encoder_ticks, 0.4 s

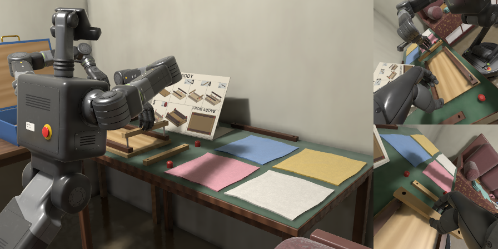R joints 112 -8 -103 78 -76 115 -5, 434 34 867, -2 1 -100, -4 -100 0, 18, tips 16 32 124, 22 65 125, 4 65 125, -12 65 121, -28 62 109. L joints -47 112 61 81 138 -89 -82, 460 381 951, 1 0 -100, 7 100 0, 39, tips 15 -20 125, 21 -74 125, 4 -74 125, -13 -75 122, -27 -76 110. Torso joints 183. Base. Camera -675 -1132 1349, 73 62 -29, 64 -77 -3
3323,1956,872,2937,1184,3353,1990,18,16,32,124,22,65,125,4,65,125,-12,65,121,-28,62,109,1510,3326,2741,2975,3618,1039,1112,39,15,-20,125,21,-74,125,4,-74,125,-13,-75,122,-27,-76,110,183,0,0,2048

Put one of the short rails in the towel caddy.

3314,1954,866,2938,1179,3346,1993,3,17,58,114,21,50,120,5,57,122,-12,62,120,-28,62,109,1511,3325,2741,2975,3618,1039,1113,39,15,-20,125,21,-75,125,4,-74,125,-13,-74,122,-27,-76,110,183,0,0,2048
